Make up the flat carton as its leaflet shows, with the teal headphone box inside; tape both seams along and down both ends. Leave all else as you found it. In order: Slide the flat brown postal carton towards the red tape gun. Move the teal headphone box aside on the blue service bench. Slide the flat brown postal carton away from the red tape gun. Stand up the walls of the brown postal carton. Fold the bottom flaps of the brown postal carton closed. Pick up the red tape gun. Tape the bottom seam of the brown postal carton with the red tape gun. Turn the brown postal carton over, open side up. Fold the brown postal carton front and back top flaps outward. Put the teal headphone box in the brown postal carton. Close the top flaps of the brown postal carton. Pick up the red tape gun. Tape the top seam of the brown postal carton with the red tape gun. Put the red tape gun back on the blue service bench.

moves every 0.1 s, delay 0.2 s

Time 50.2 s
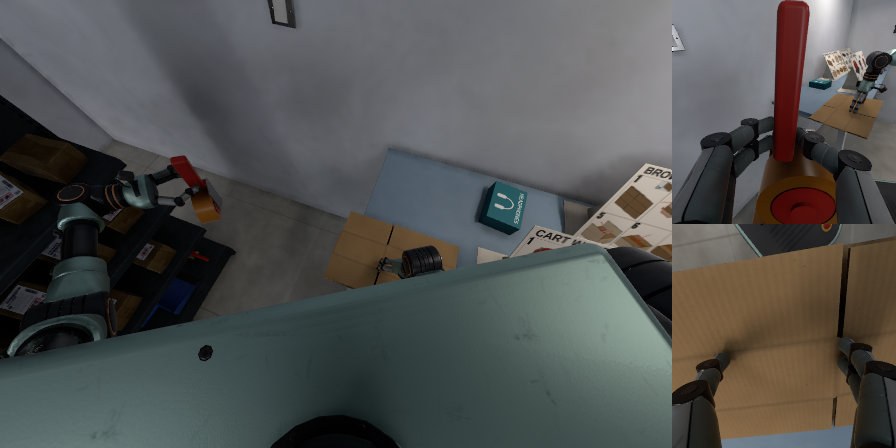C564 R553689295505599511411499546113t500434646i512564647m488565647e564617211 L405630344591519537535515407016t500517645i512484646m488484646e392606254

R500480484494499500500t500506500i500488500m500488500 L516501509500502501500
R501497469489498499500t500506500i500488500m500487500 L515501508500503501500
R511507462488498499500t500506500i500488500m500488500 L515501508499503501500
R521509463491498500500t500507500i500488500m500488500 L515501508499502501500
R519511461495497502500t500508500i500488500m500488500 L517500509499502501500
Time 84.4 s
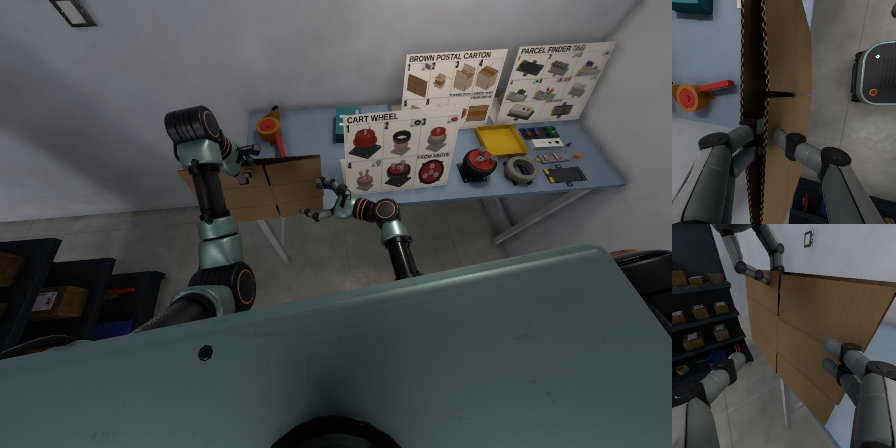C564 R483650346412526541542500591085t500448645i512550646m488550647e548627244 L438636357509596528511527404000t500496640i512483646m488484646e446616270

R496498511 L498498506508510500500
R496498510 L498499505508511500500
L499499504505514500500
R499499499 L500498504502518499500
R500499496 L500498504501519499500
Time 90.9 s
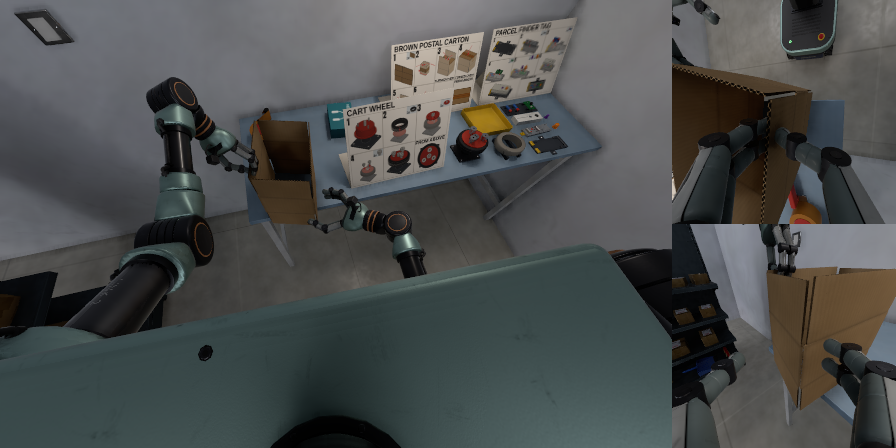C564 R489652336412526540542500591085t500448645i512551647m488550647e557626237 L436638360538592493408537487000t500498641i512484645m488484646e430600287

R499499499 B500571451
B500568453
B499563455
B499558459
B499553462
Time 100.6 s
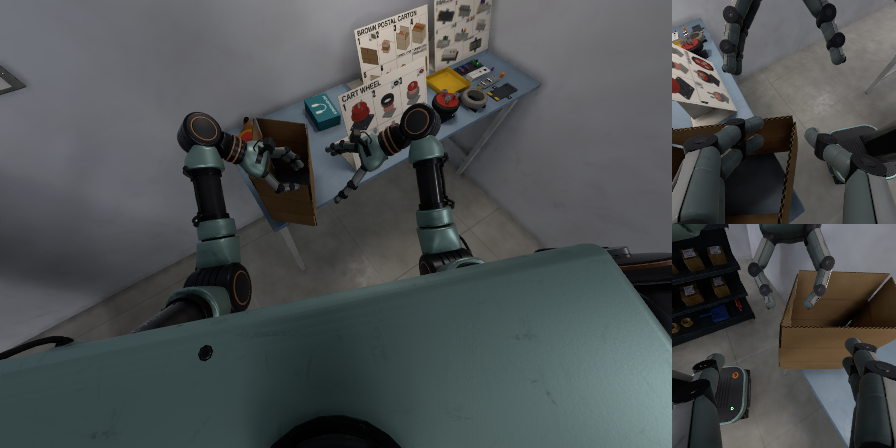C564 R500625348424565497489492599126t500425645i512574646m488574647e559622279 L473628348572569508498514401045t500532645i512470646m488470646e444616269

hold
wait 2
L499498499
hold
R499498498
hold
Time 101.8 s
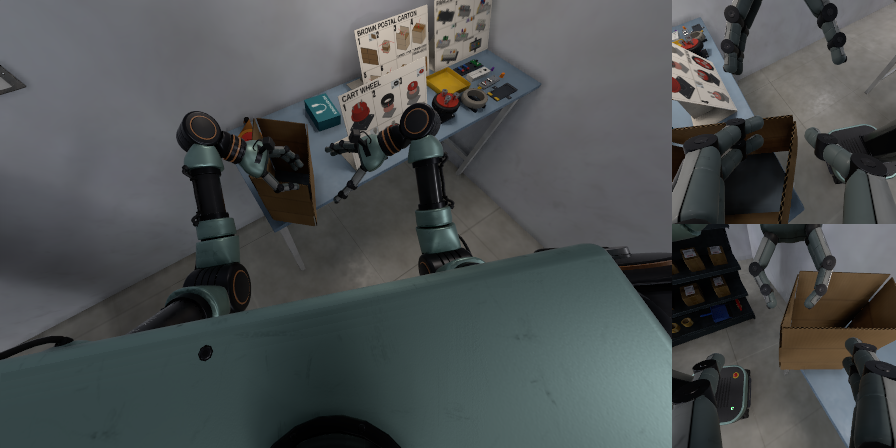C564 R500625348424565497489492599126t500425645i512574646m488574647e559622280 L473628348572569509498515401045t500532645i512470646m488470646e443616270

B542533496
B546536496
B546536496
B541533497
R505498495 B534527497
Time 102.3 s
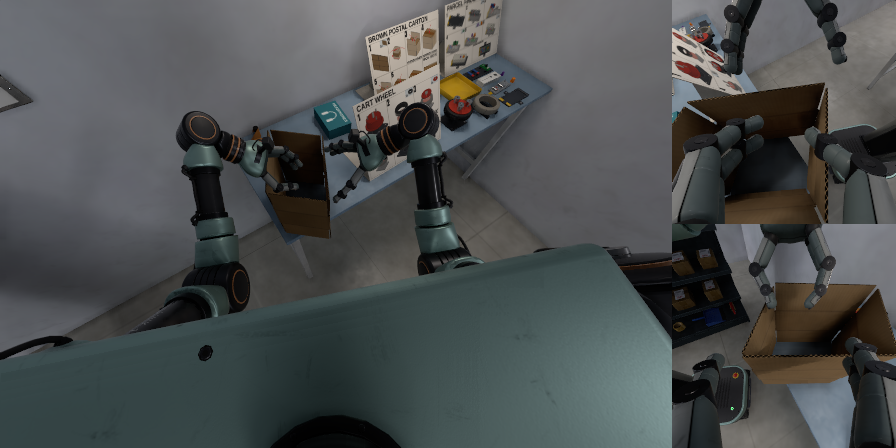C564 R500625348424565497489492599126t500425645i512574646m488574647e559622279 L473628348572569508498514401045t500532645i512470646m488470646e443616270

B523518498
B511509499
hold
hold
hold
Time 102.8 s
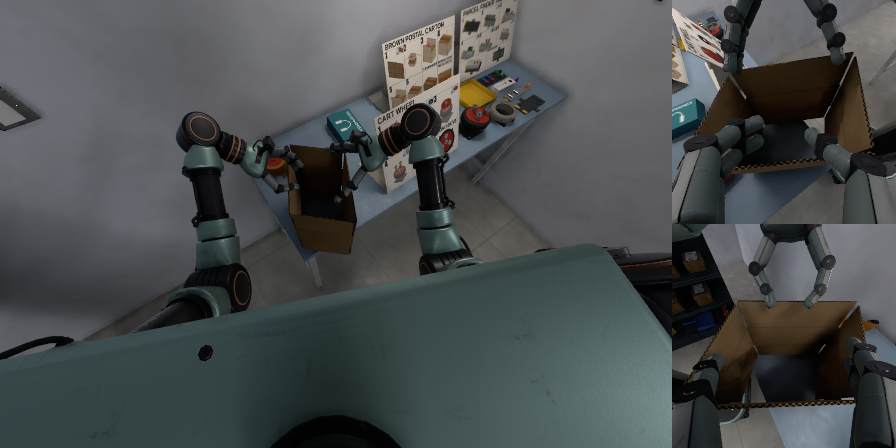C564 R501625346425566497489492599126t500425645i512574646m488574647e561622277 L474628347573568508498514401045t500532645i512470646m488470646e446616268

hold
hold
hold
hold
hold
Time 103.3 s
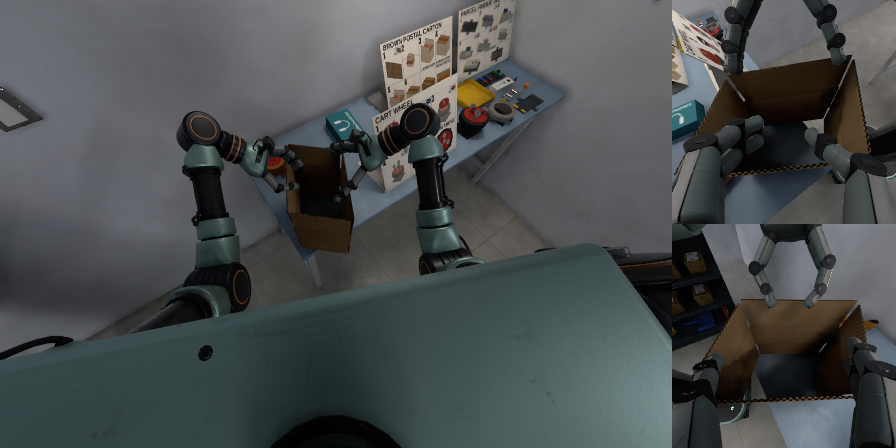C564 R500625348424565497489492599126t500425645i512574646m488574647e559622280 L473628348572569508498515401045t500532645i512470646m488470646e443616270

hold
hold
R502494501500500496500 L500493508500500496500
R503491505500499492500 L500490515500500494500
R503502509500497495500 L499496505500500498500
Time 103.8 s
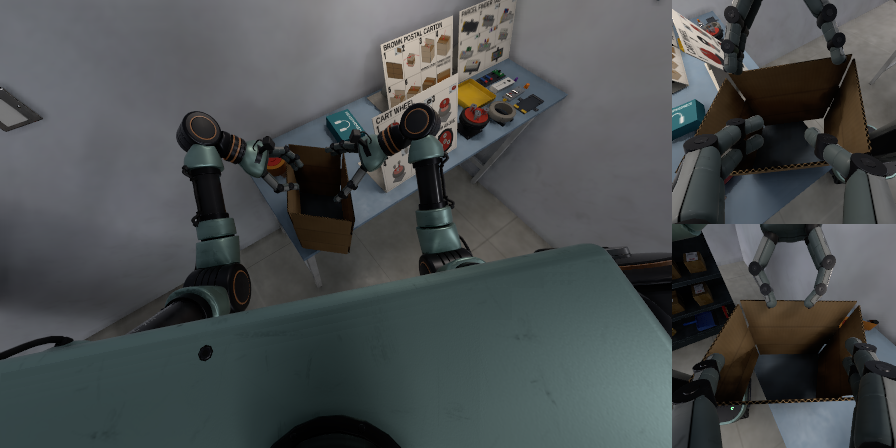C564 R500625348424565497489492599126t500425645i512574646m488574647e559622279 L473628348572569509498515401045t500532645i512470646m488470646e443616270

R503518511499496501500 L499509489500500504500
R501530506498497503500 L503523486
R501533500 L505530492
R508524498 L494523496
R518511501 L480512497
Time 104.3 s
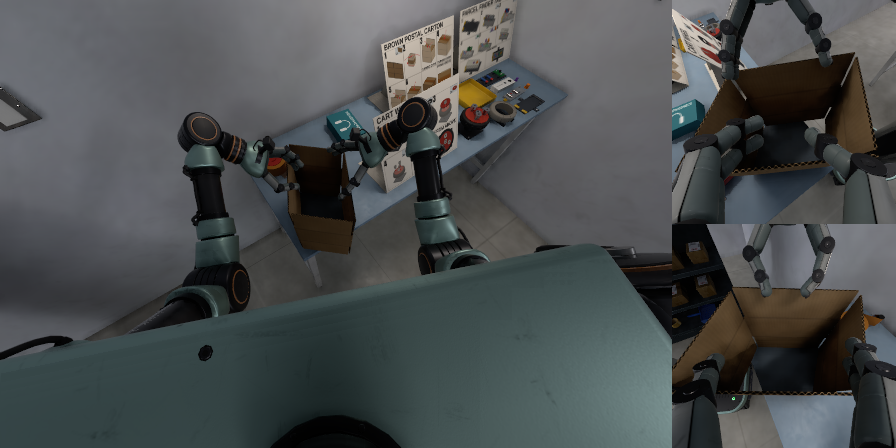C564 R502631351427568492484494599126t500425645i512574646m488574647e559621283 L473631348573568508498514401045t500532645i512470646m488470646e444616269

R525503503 L472504497
R528504503 L470504497
R528505503 L471505497
R529508502t500499500 L472508496
R527512501501499500500 L474512495
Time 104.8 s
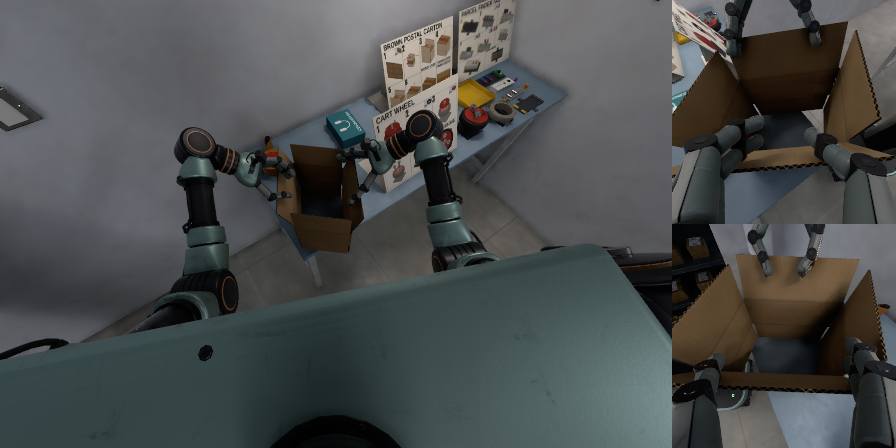C564 R510637353427568493485494599126t500426646i512574646m488574647e567621282 L465637348573568508498514401044t500531645i512470646m488470646e436618267

R525515501 L476516495
R521519501 L479519496
R517521501t500498499 L482521497
R511515500 L488515498t500501501
R504504500 L496504499
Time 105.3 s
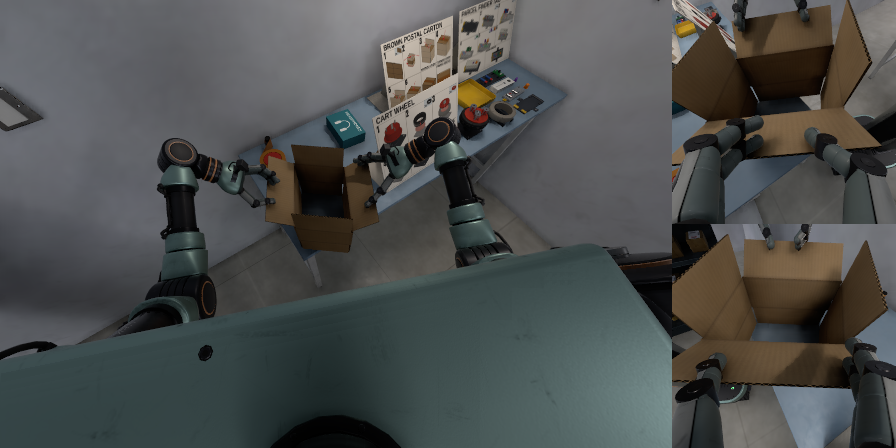C564 R522644354427568493485494599126t500426646i512574646m488574647e578619281 L453644346573568508498514401044t500531645i512470646m488470646e426618265

R495489498t500498499 L506489500
R486477497t500498499 L515477501
R475473496 L526472502
R469474495 L531473502t500501500
R478483496 L521483501
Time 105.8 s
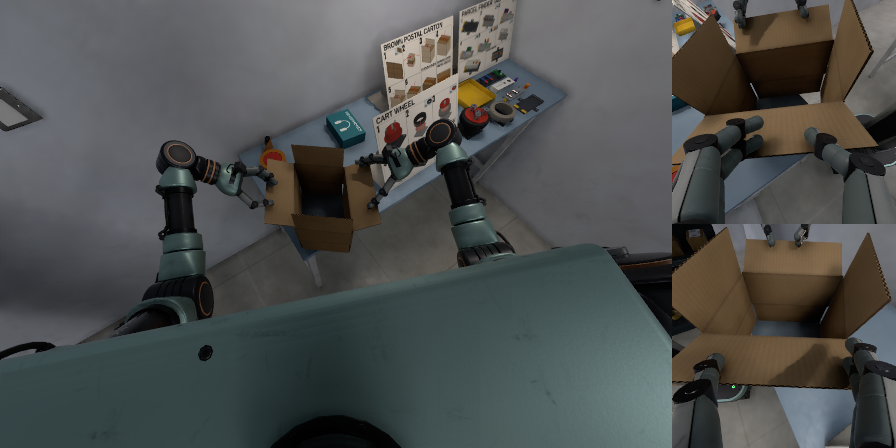C564 R522643354427568493485494599126t500424645i512574646m488574647e578619281 L453644346573568508498514401044t500531646i512470646m488470646e426618264

Rt500501500
R499498498
Rt500501501 L500499498t500499499
R499496497 L502496501
R493483487502501499500 L507481512499499500500
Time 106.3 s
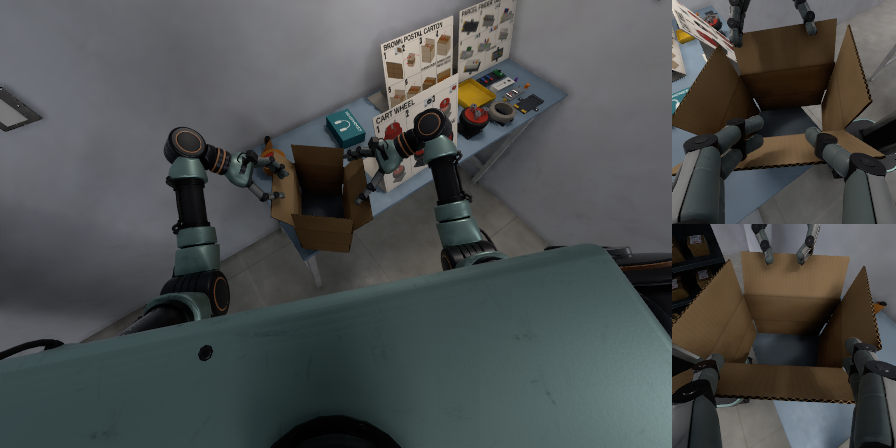C564 R514637353427568493484494599126t500424645i512574646m488574647e571620282 L461636347573568508498514401045t500532646i512470646m488470646e433618266

R486470476505502499500 L512466526497498500500
R479465471508502498500 L518461534496497499500
R474467472509502499500 L523466537495496498500
R468476475512501501500 L527479537494495496500
R466486477515500503500 L529492537494494494500
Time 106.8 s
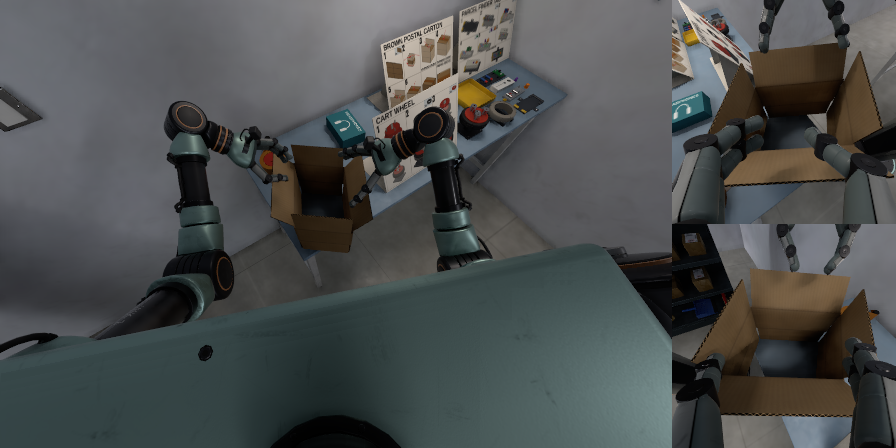C564 R508627345429570499486487598126t500425646i512574646m488574647e567623277 L466625356573568508500511401044t500531645i512470646m488470646e436611277

R473493477514498505500 L527507534495496495500
R483496478512497507500 L522517530498497496500
R491505482509497506500 L518525523499498497500
R497520490505499504500 L510532511
R500530497 L503535503
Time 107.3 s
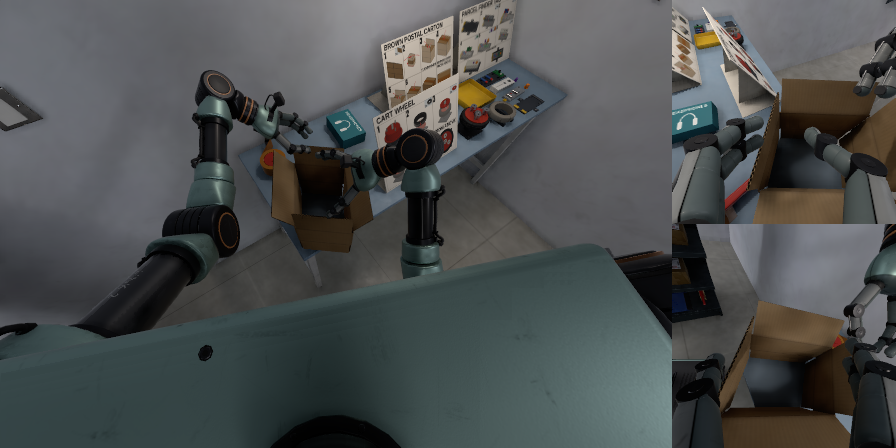C564 R495619334424564514487464592126t500425646i512574646m488574647e547627260 L481624375578562506507500400044t500531645i512470646m488470646e442595293

R500528499 L499530499
R499518502 L499518496
R499507510 L500506488
R499499517 L501499481
R500498522 L501498477
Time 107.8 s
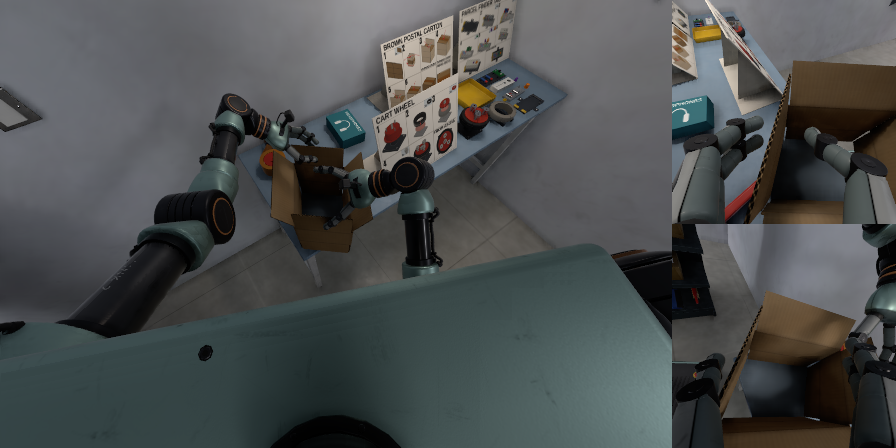C564 R493631332422560516488460591126t500425646i512574646m488574647e548627250 L483638378579561506508500400044t500531645i512470646m488470646e441591295

R501501524t500501500 L500501475
R502506523 L498505476m500503500
R504511522t500504501 L496509477i500501500m500505500
R505516518500500499500t500506502 L494513480m500507500
R507521516497500499500t500507503 L493518482m500509499
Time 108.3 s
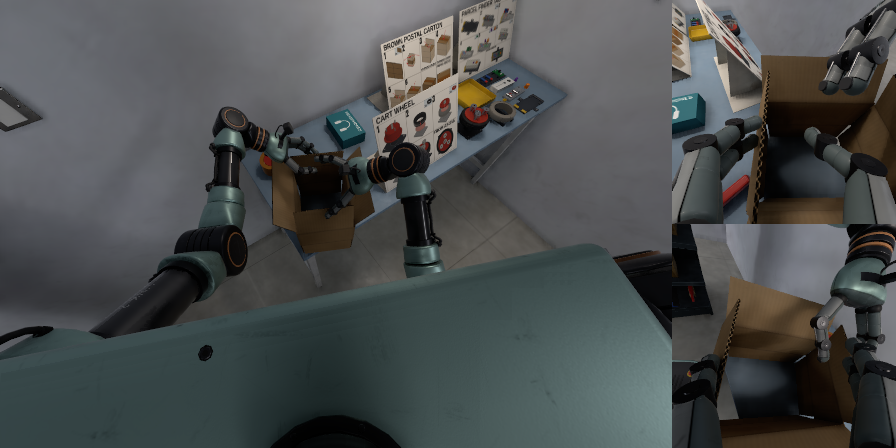C564 R493633343422561516487461591126t500420644i512574646m488574647e551627261 L483639368578562508509501400048t500531645i512468647m488464647e443605284

R509527513491501498500t500506502 L490522487m500509499
R511532510486501496500t500505502 L489523492m500508499
R512533506485500496500t500502501 L487523495m500507499
R511529502485500497500 L489519497
R508525500487499499500t500499500 L492512498m500502500
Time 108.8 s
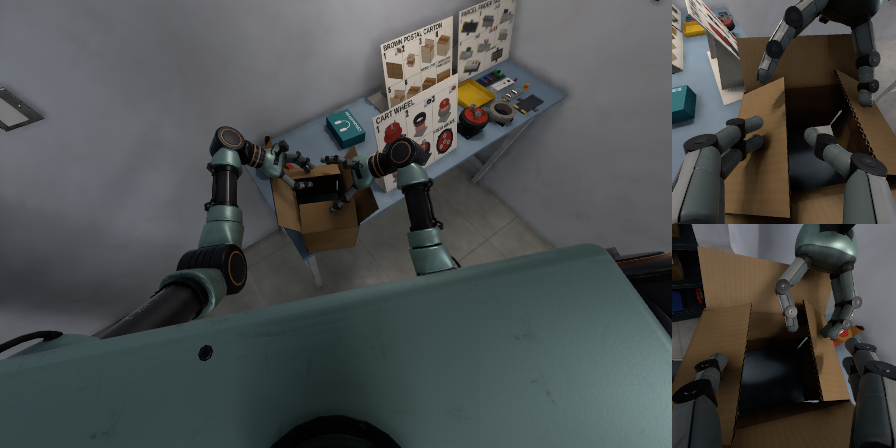C564 R497644351423564508487473596126t500428646i512574646m488574647e556625271 L479647361579561507508501400044t500531645i512469647m488470646e442611278

R506523499491499500500t500498500 L492504494499500502500
R505518500497499499500t500498499 L486488486501503505500m500501501
L481470480504505506500
R502510496t500501500 L479459478507506504500m500498501
Rt500502501m500498501 L477464479507506501500m500497500
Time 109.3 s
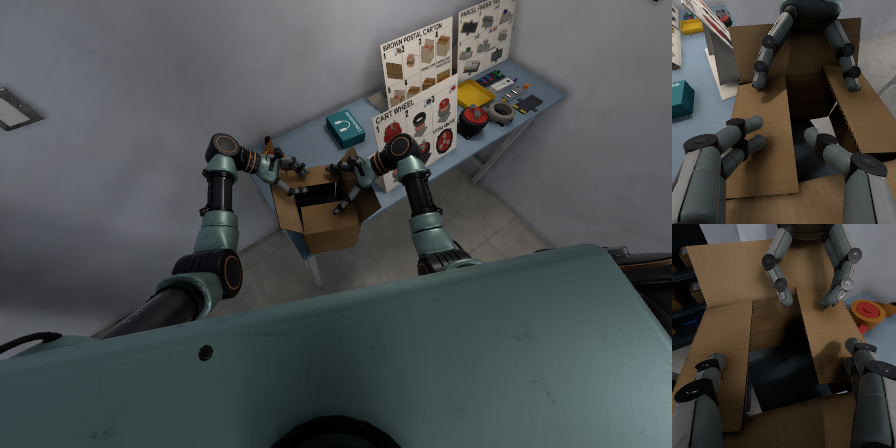C564 R500651353423563493488496599126t500425645i512574646m488576646e558623279 L474648358578563507506504400043t500531645i512469647m488473646e439613276

Rm500497501 L473472484505505496500
Rt500502501 L469480488504504491500
Rm500496502 L464489492503503487500m500499500
Rm500495502 L464498495502501484500
L467507497501500484500
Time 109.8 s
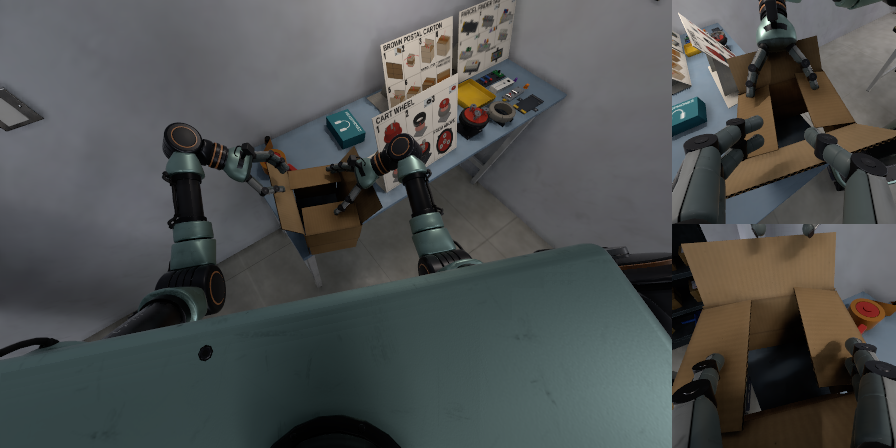C564 R500651353423563494488496599126t500424645i512574646m488576646e558623279 L461632349579560507498515401044t500531645i512469647m488470647e429616269

L476519498501500488500
Rm500494502 L488534500501500494500
Rt500503501 L497538500
Rt500503502m500494503 L501524499
Rm500494503
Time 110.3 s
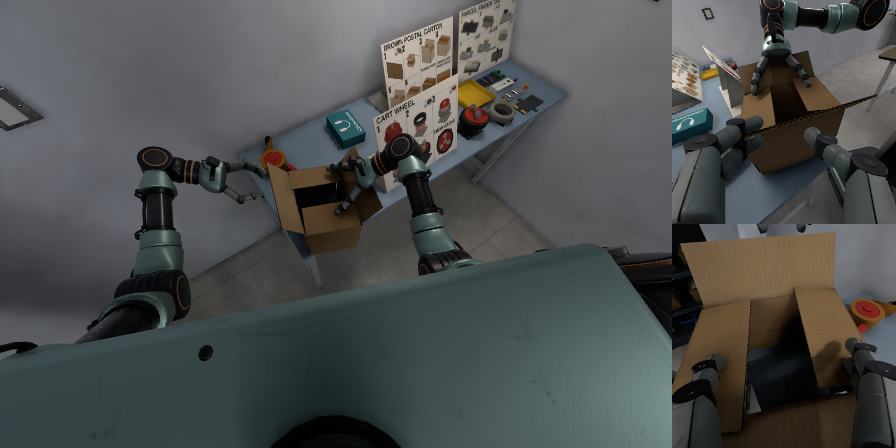C564 R500651353423564494488496599126t500424645i512574646m488576646e559623279 L447638348591541508500518402044t500531645i512469647m488470647e416614267

R502510496t500504502m500493503 L501500500
L501500500500500500500
hold
hold
Rt500504502m500492503
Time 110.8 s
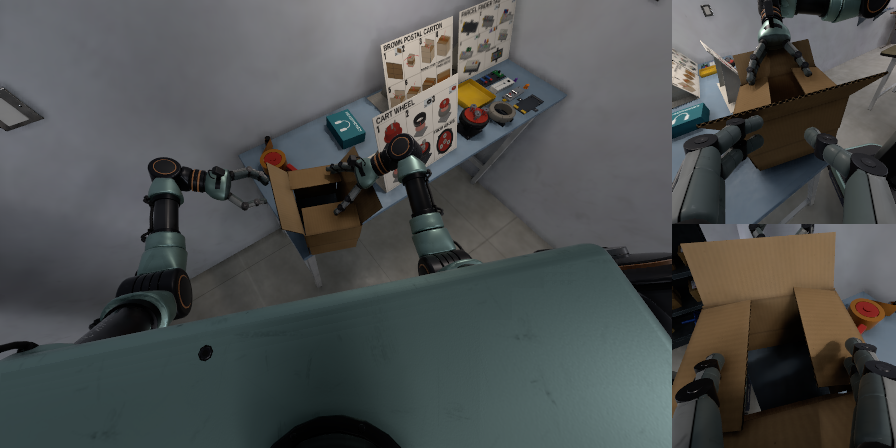C564 R500651353423564494488495599126t500424645i512574646m488575646e559623279 L447645347591541508500518402044t500531645i512469647m488470647e417614267

hold
Rt500505502 L501499501
hold
Rm500492503
Rm500491503 L501500500
hold
L502500500
R502508496t500506501m500491503 L508499494500496499500
R502505496 L516497487500491497500
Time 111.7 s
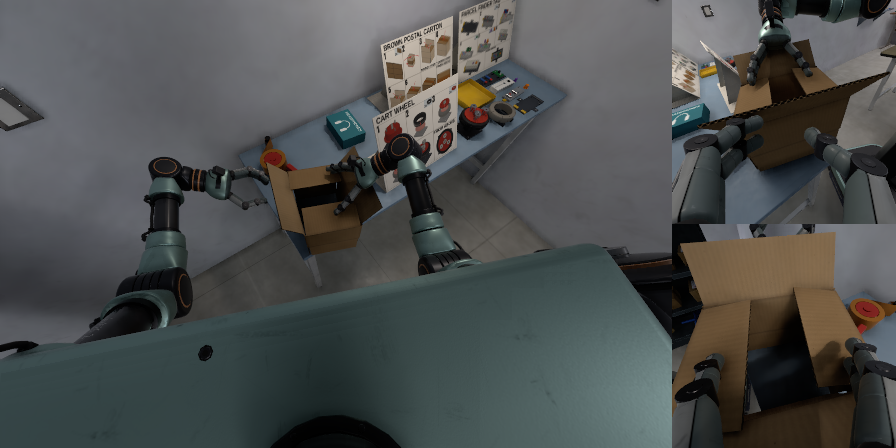C564 R500651353423564494488495599126t500424645i512574646m488575646e559623279 L447645348591541508500518402044t500531645i512469647m488470647e417614267

R502504496 L520496482501488496500
Rt500506502m500490503 L522495481501487496500
R502505497 L522492486501490497500
R501507497t500506503m500491503 L523489493501493497500
R501508498 L523488501
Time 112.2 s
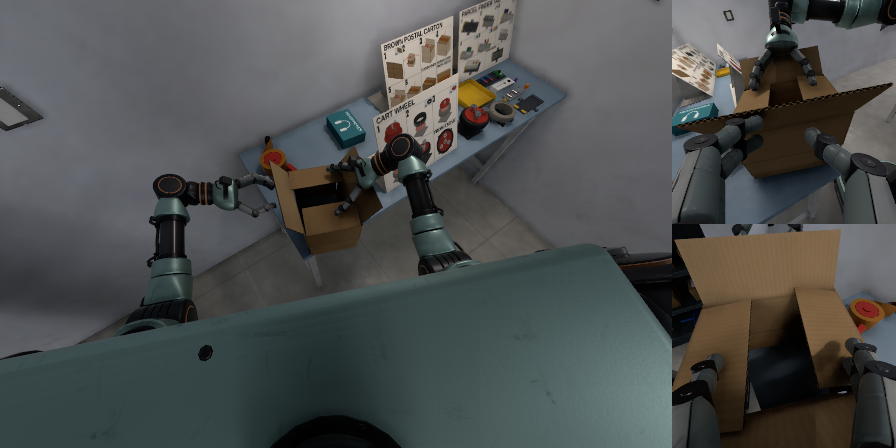C564 R500651352423564494488495599126t500425645i512574646m488574646e559623278 L454643342590537522516518403044t500531645i512470647m488470647e420622251

R501509498 L524489506500499499500
R501510498 L526492508i500499500
R500510498 L526496509
R500510498 L518499506i500497501
Li500496501
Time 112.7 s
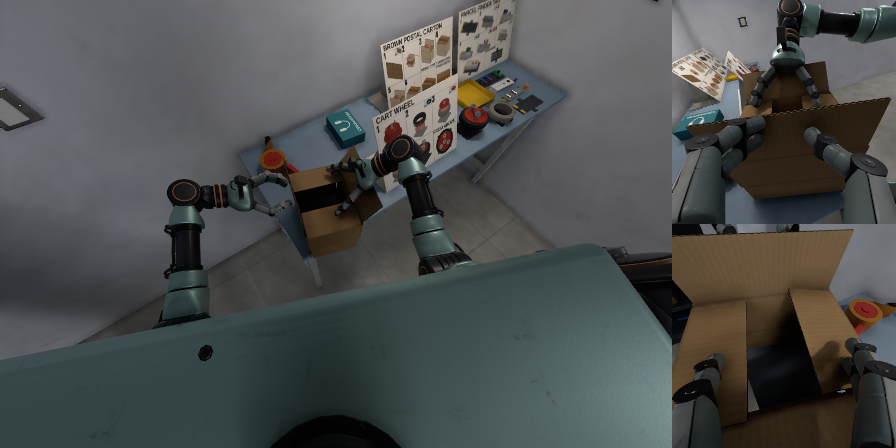C564 R500652353423564496488492599126t500426646i512574646m488574646e559623278 L466638342590534529524518405043t500531645i512472646m488470647e429625248

Rm500493503
Rt500503501m500494503
Rt500502501m500495502
Rm500495502
Rt500501500 L506501501
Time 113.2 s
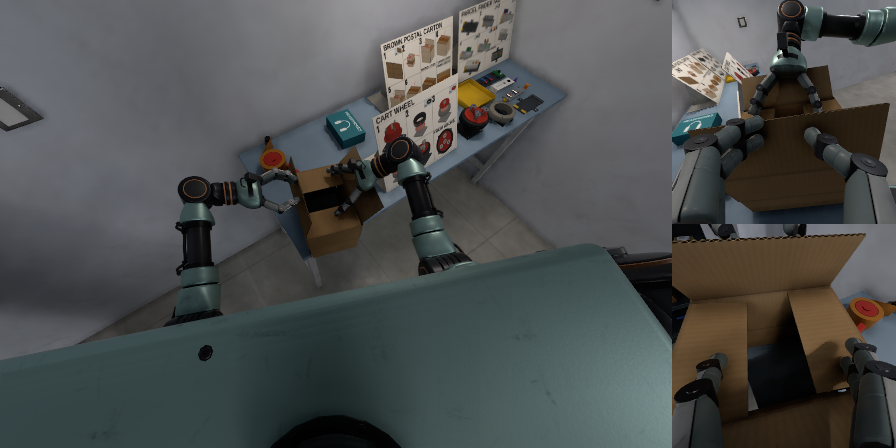C564 R500653353424565495487492599126t500427646i512574646m488572648e559623277 L470638343590534529523518405044t500531645i512469647m488470647e433625249

Rt500501500m500496501 L518505501
Rt500499500 L528512501
Rm500497501 L531519504500500500500i500501500
L528527506t500501501
Rm500497501 L521534505
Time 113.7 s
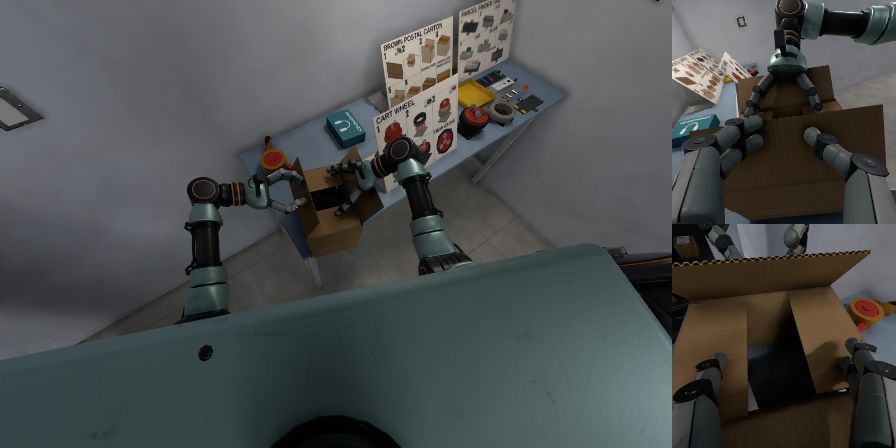C564 R501653353424565495488492599126t500427646i512574646m488572647e559623277 L476640344589534529523519405045t500531645i512468647m488469647e438625249

Rm500497501 L513533503
Rt500500499 L506520501
Rm500498501 Lt500503501
hold
Rt500499499 L499500499t500504501
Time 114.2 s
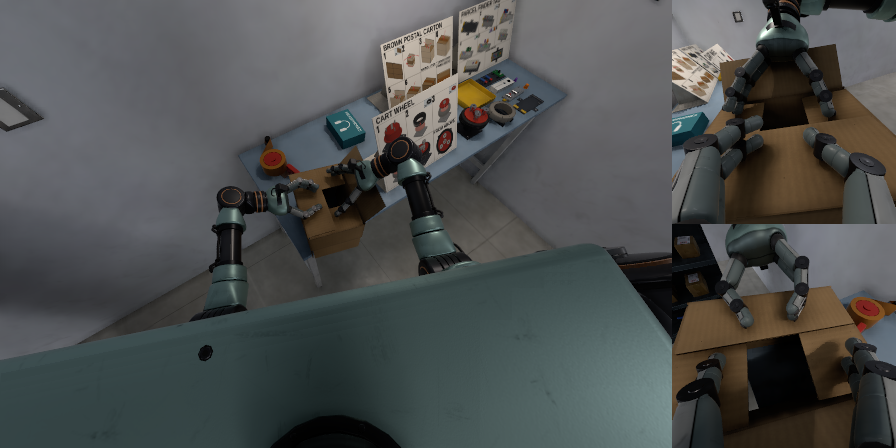C564 R500654353424565495487493599126t500426646i512574646m488573647e559623278 L485652346590533528523518404043t500530645i512469647m488470647e444624252

Rt500499500 L495485498
R500495498 L489471496t500505501
R502475498499499500500 L481467493
R507459500500496499500m500499500 L476476490498499499500
R517456503501491498500m500502499 L475494489493497497500t500501500
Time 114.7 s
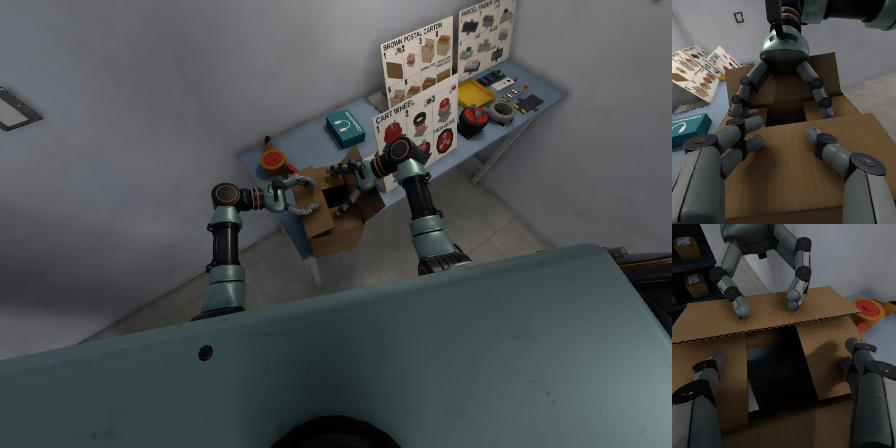C564 R500653352424564495488493599126t500425645i512574646m488572647e558623277 L483646345590534529524518405046t500532646i512469647m488470647e443625250

R527461505500487498500m500503499 L474508490488495495500t500499500
R535471508499486500500 L475514492486495493500t500498499
R539479511499488504500 L476515492486495493500t500497499
R541488512497492510500 L478516492486495494500
R539495512495496514500 L483517492489495495500t500499500
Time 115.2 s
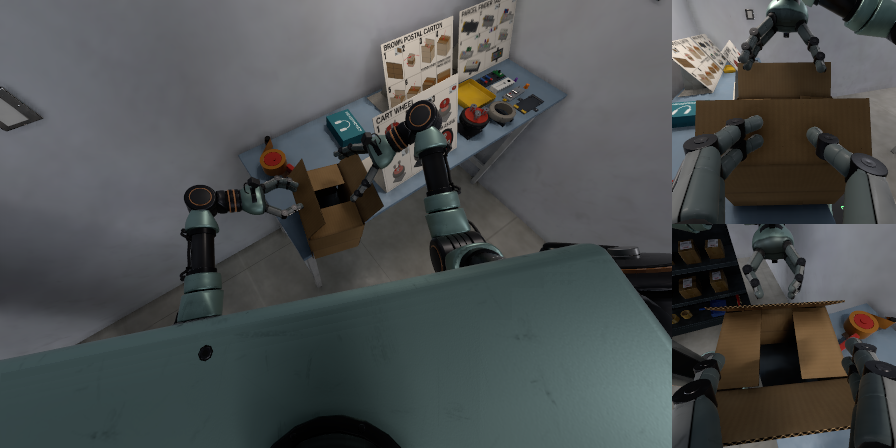C564 R511634354427566483472494596126t500425645i512574646m488574647e566617289 L470644341590533529530502405047t500534646i512469647m488470647e433626246

R538499512495499516500 L489520494492497497500
R534506511495500515500 L495524497495498498500
R523523508497500511500 L502526500
R513530505499500506500 L504524500
R504520501 L503513500
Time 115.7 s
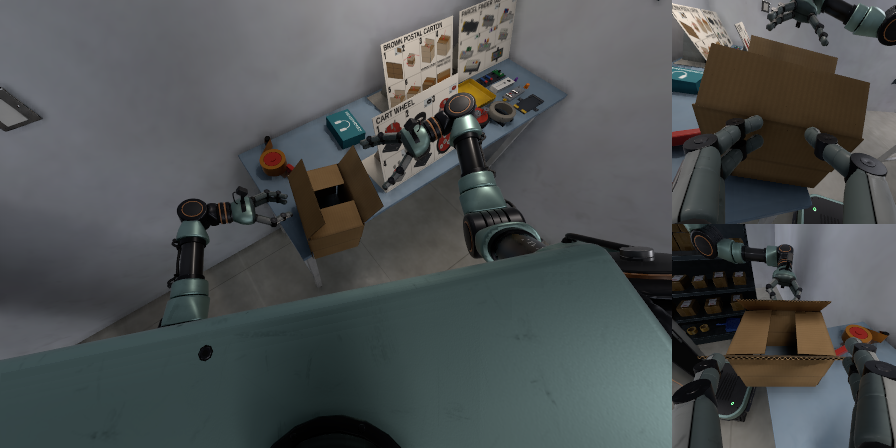C564 R531631361415546473466493594126t500425645i512574646m488574647e580608297 L462654338590531529536482408045t500532645i512469647m488470647e426625244

L500503499
hold
hold
L500499499
R500500499499500500500
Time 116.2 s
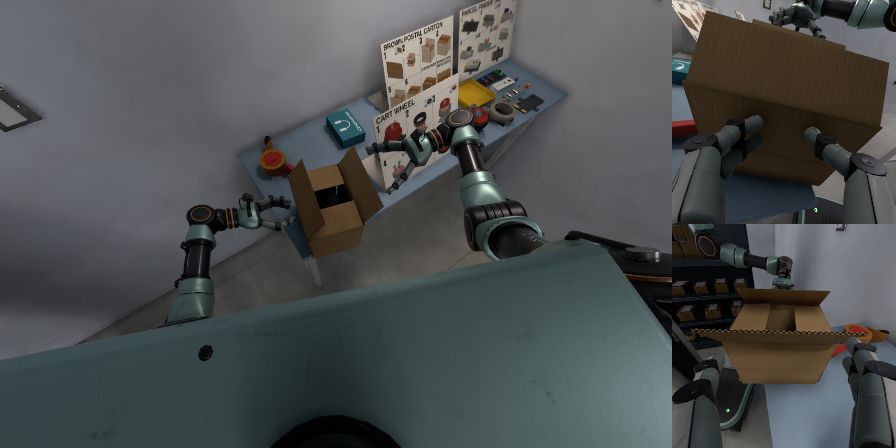C564 R534639362413541472466492594126t500425645i512574646m488574647e580607299 L463661338590531529536482408045t500532646i512469647m488470647e428625245

R490505495499500503500 L506499500500499500500
R476512489498499505500 L512499500500498500500
R469506485498499505500 L511499499
R467494486499499503500
R466488486
